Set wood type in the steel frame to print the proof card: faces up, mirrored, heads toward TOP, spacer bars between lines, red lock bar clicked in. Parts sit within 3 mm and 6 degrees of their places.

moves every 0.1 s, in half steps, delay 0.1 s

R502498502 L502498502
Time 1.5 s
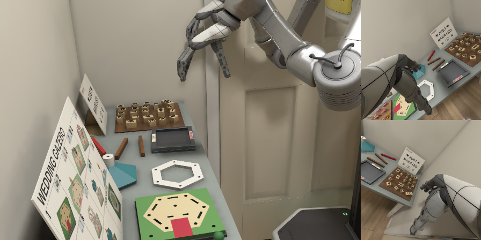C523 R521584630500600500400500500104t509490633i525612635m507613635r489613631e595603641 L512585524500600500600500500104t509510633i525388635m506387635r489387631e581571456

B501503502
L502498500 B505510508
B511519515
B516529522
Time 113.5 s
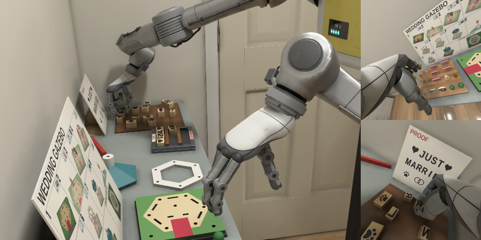C523 R437641604504598480402500482009t516532634i517567635m507548574r489544566e492555554 L519595393500600500591500540104t509510633i525388635m506387635r489387631e609582358

Rt500512497m500500497r500501497
R504496498t501512497m500500497r500501497
Rt501512497m500500497
R502482498t501512497m500501497r500501499
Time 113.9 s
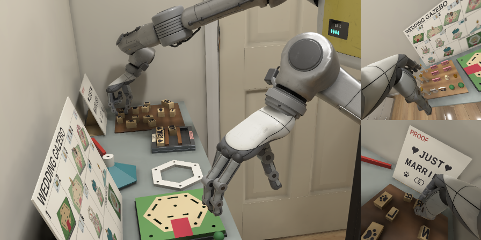C523 R437641604504598480402500482009t516532634i517567635m507548571r489545562e492555554 L519595393500600500591500540104t509510633i525388635m506387635r489387631e609582358

R502454498t501512497r500501499
R509440493t501512497
R522446480t501512497e485462465
R539464463500504500500t501512497
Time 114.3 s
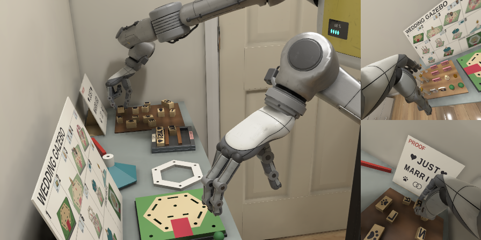C523 R437634604503598480402500482010t516532634i517567635m507549568r489546560e490551551 L519595393500600500591500540104t509510633i525388635m506387635r489387631e609582358

R560482442500506500500t501511497
R576494427500506498500t501511497e495482411
R582498420500508498500t500511497
R586498418500508498500t500511497
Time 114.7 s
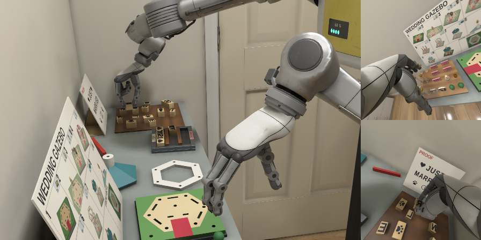C523 R448629593502598481401499486010t516532634i517567635m507549568r489546560e487545535 L519596393500600500591500540104t509510633i525388635m506387635r489387631e610582358

R588500418500508498500t500511497
R586500418500506498500t500511497e525514404
R586500418500506498500t500511497
R584500420498508498500t500512497e526498420
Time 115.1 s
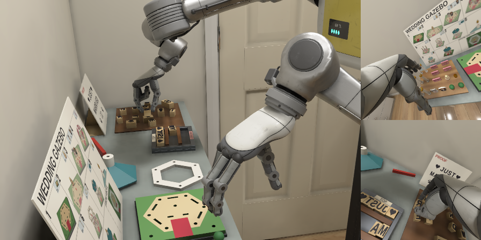C523 R466629575500598482400499493010t516532634i517567635m507549568r489546560e490544515 L519595393500600500591500540104t509510633i525388635m506387635r489387631e609582358

R580500426498508498500t500512497e519480437
R567504439498506498500t500511497e516482451
R549510458498504498500t500511497e515496465
R530514474t500511497e512504479
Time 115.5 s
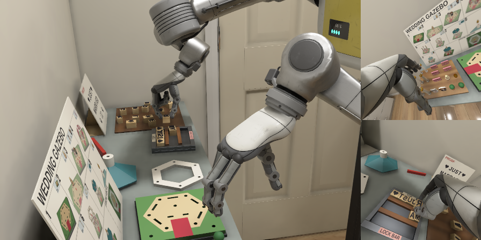C523 R481629561499598482400499498010t516532634i517567635m507549568r489546560e495542500 L519596392500600500591500540104t509510633i525388635m506387635r489387631e609582358

R515516489t500511497e507508488
R504514498t500511497e502506496
R502508502t500511497
R502502502t500511497
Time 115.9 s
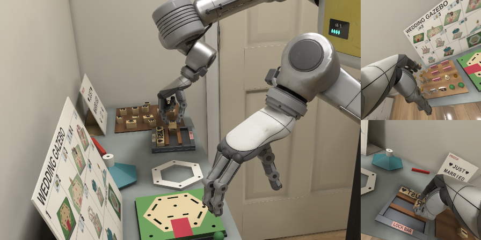C523 R486633556500598482400500499010t516532634i517567635m507549568r489546560e496543498 L519596392500600500591500540104t509510633i525388635m506387635r489387631e610582358

Rt500511497
Rt500511497
Rt500511497
Rt500511497
Rt500511497
Rt500511497
R500502502t500511497
Rt500511497
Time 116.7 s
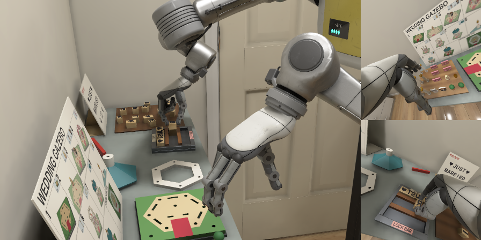C523 R486633556500598482400500499010t516532634i517567635m507549568r489546560e496544498 L519596392500600500591500540104t509510633i525388635m506387635r489387631e610582358

R502500502t500511497
Rt500511497
Rt500511497i502489497
R502500502t499511497
R502510502502500500500t499511497
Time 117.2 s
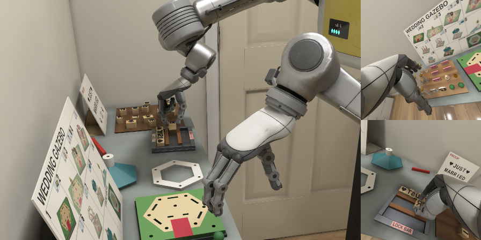C523 R486633556500598482400500499010t516532634i517567635m507549568r489546560e496544498 L519596392500600500591500540104t509510633i525388635m506387635r489387631e610582358

R500520502t499511497
R500522502t499511497
R502520504t499511497
R504516504t499511497
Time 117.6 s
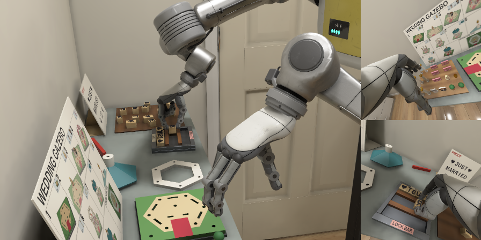C523 R486638556500598482400500499010t516532634i517567635m507549568r489546560e497547498 L519596392500600500591500540104t509510633i525388635m506387635r489387631e610582358

R502510504t499509498i501492498
Rt500503499i500497499
Rt500499500i500501500
hold
